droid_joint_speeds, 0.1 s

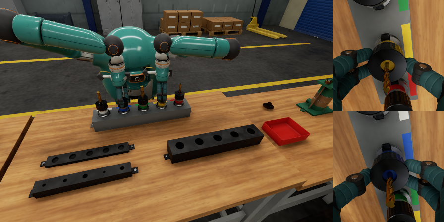R joints 140 62 -93 127 -64 75 98, 353 -79 123, 0 1 -100, -99 16 0, 37, tips 0 -27 145, 12 28 146, -12 26 146. L joints 114 61 -62 129 -72 96 -98, 350 100 123, 0 0 -100, -97 24 0, 37, tips 0 28 145, 12 -27 146, -12 -27 146. Torso joints 408. Base. Camera 969 -61 549, -74 22 -63, 26 96 3

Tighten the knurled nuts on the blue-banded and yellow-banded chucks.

[0.19, 0.00, -0.21, 0.02, 0.05, -0.14, 1.98, 0.82, 0.000, 0.000, 0.000, 0.000, 0.000, 0.000, 0.000, 0.000, 0.000, -0.22, -0.07, 0.28, 0.05, -0.09, 0.14, -1.90, 0.82, 0.000, 0.000, 0.000, 0.000, 0.000, 0.000, 0.000, 0.000, 0.000, 0.000, 0.000, 0.000, 0.00]
